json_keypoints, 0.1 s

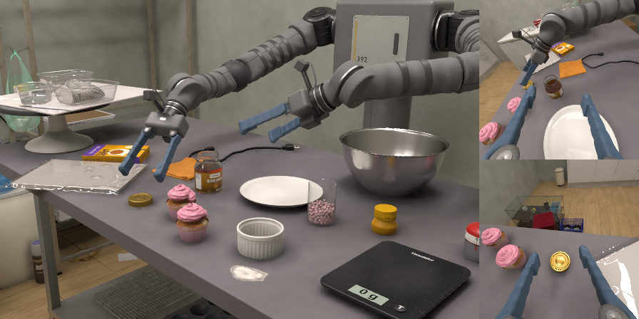R 866 -217 73, 76 17 -63, 21 -98 0, 86. L 667 -21 162, 14 -85 -51, -93 6 -37, 98. Camera 1610 691 463, -74 -61 -30, -63 77 0
{"right": {"points": [774.6, -236.6, 148.4, 854.5, -165.0, 72.9, 877.1, -268.5, 73.1]}, "left": {"points": [650.0, 80.8, 222.5, 612.4, -17.4, 140.0, 722.0, -24.8, 183.2]}}

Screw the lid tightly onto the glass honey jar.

{"right": {"points": [774.7, -236.7, 148.2, 854.6, -165.0, 72.8, 877.2, -268.5, 72.9]}, "left": {"points": [664.3, 34.5, 152.7, 637.8, -85.5, 100.1, 751.9, -57.1, 110.0]}}
